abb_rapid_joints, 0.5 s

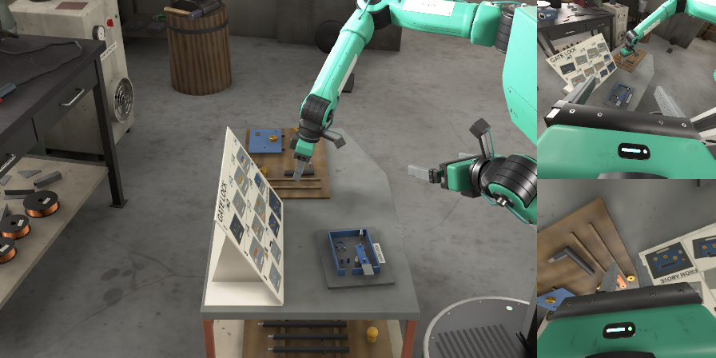R joints 92 39 -123 89 -101 51 -100, 664 -267 94, 22 -2 -97, 38 92 7, 33. L joints 23 58 4 118 117 -74 141, 497 284 449, 25 -89 -37, -97 -26 -4, 110. Torso joints 732. Base. Camera 996 1310 1152, -13 -82 -56, -99 16 -1
T_ROB_R: MoveAbsJ [92.3,38.7,-123.4,89.1,-101.1,51.3,-100.0], vmax, fine, tool0;
T_ROB_R: g_MoveTo 33.2;
T_ROB_L: MoveAbsJ [22.8,57.5,4.0,117.9,117.4,-74.2,141.0], vmax, fine, tool0;
T_ROB_L: g_MoveTo 110.0;
Set_torso [731.6];
Set_base [0.0,0.0,0.0];

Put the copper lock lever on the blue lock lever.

T_ROB_R: MoveAbsJ [85.5,27.7,-122.0,54.8,-86.7,63.9,-145.7], vmax, fine, tool0;
T_ROB_L: MoveAbsJ [22.6,57.6,4.2,118.1,117.5,-74.2,140.9], vmax, fine, tool0;
Set_base [0.1,-0.2,0.0];
